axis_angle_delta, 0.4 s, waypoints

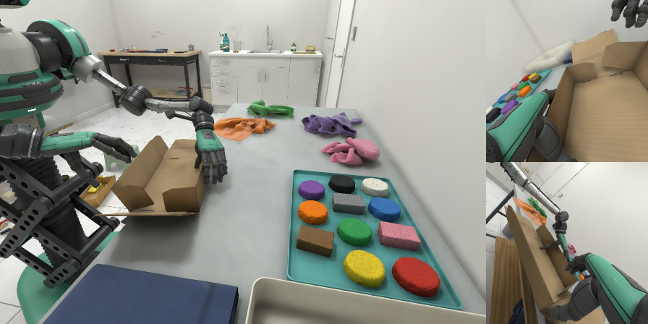R 466 -175 935, 45 19 -87, 55 71 44, 72, tips 15 3 124, 21 90 125, 4 90 125, -16 108 118, -30 89 110. L 626 -2 839, -5 -27 -96, -61 77 -18, 96, tips 13 28 114, 25 -117 117, 4 -120 117, -12 -121 113, -28 -116 93. Base. Camera 878 -610 1228, -18 86 -47, 98 20 0

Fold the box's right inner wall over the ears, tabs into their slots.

right position: -1.1 3.4 -0.7; rotation: 0.50 0.05 -0.87 15.0; gripper: 7.2; thumb: 0.0 0.0 0.0; index: 0.0 0.0 0.0; middle: 0.0 0.0 0.0; ring: 0.4 -1.6 0.3; little: 0.1 0.4 -0.1
left position: -0.1 0.0 -1.1; rotation: -0.39 -0.75 -0.54 3.1; thumb: -1.3 -0.9 0.3; index: 0.2 -0.1 -0.1; middle: 0.0 0.1 0.0; ring: 0.0 0.0 0.0; little: 0.0 -0.2 -0.1
base: 0.0 0.0 0.0
